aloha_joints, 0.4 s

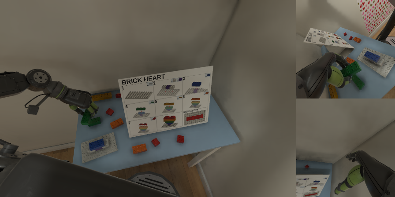R joints 109 17 -59 64 -117 104 -141, 585 -109 549, -1 0 -100, 100 0 -1, 96, tips 15 -12 123, 21 106 124, 4 106 125, -13 107 122, -28 104 102. L joints 12 94 -39 111 125 -48 -80, 318 359 130, 0 0 -100, -23 97 0, 27, tips 15 -25 124, 24 -66 125, 6 -67 125, -10 -43 56, -22 -42 51. Torso joints 471. Base. Camera 95 21 651, 58 15 -80, 25 -97 0
[0.216, 1.632, -0.689, 1.933, 2.178, -0.844, -1.396, 0.28, 0.015, -0.025, 0.124, 0.024, -0.066, 0.125, 0.006, -0.067, 0.125, -0.010, -0.043, 0.056, -0.022, -0.042, 0.051, 1.896, 0.292, -1.031, 1.123, -2.050, 1.814, -2.455, 1.00, 0.015, -0.012, 0.123, 0.021, 0.106, 0.124, 0.004, 0.106, 0.125, -0.013, 0.107, 0.122, -0.028, 0.104, 0.102, 0.471, 0.000, 0.000, 0.000]

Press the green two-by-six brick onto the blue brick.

[0.262, 1.456, -0.646, 1.939, 2.000, -1.231, -1.640, 0.13, 0.017, -0.038, 0.121, 0.023, -0.060, 0.124, 0.006, -0.063, 0.124, -0.010, -0.043, 0.056, -0.021, -0.041, 0.051, 1.896, 0.292, -1.031, 1.123, -2.050, 1.815, -2.455, 1.00, 0.015, -0.012, 0.123, 0.021, 0.106, 0.124, 0.004, 0.106, 0.125, -0.013, 0.107, 0.122, -0.028, 0.104, 0.102, 0.471, 0.000, 0.000, 0.000]
